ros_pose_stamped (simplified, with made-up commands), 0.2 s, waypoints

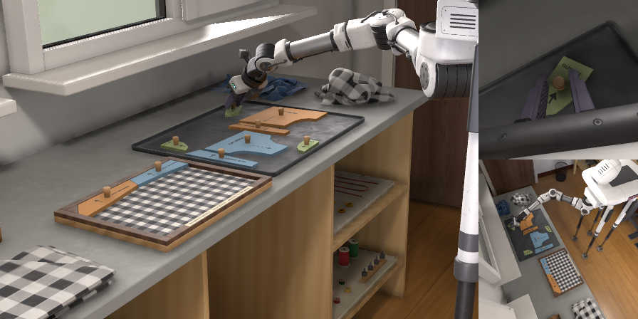R 982 -250 33, 67 -19 -72, -27 -96 1, 28. Base. Camera -329 1658 670, 53 -78 -33, -83 -55 -3
pose: {position: {x: 0.9818, y: -0.2496, z: 0.0332}, orientation: {x: 0.919, y: -0.124, z: 0.369, w: 0.053}}
gripper: {position: 0.0284}
base: {forward: 0.0000, left: 0.0000, turn_left: 0.000}

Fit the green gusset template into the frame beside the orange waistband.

pose: {position: {x: 0.9818, y: -0.2496, z: 0.0334}, orientation: {x: 0.919, y: -0.124, z: 0.370, w: 0.054}}
gripper: {position: 0.0004}
